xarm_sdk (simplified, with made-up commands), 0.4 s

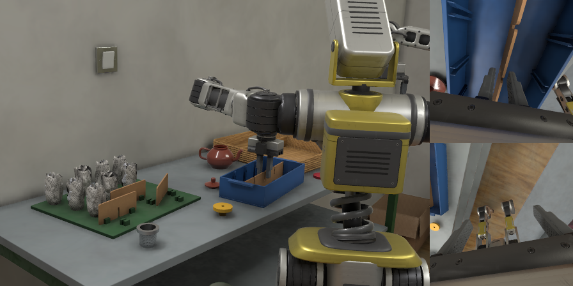R 384 -125 339, 0 0 -100, 0 -100 0, 110. L 499 206 57, 0 0 -100, -45 -89 0, 22. Base. Camera -1279 243 619, 96 7 -25, 8 -100 4
right.set_servo_cartesian([384.0, -124.6, 339.1, 180.0, 0.0, 0.0])
right.set_gripper_position(850)
left.set_servo_cartesian([498.7, 206.3, 57.4, 179.9, -0.1, -27.0])
left.set_gripper_position(171)
base.move(0.0, 0.0, 0.0)

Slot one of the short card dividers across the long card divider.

right.set_servo_cartesian([383.7, -124.9, 338.9, 180.0, 0.0, 0.0])
left.set_servo_cartesian([488.8, 227.4, 130.0, 179.6, 0.5, -25.5])
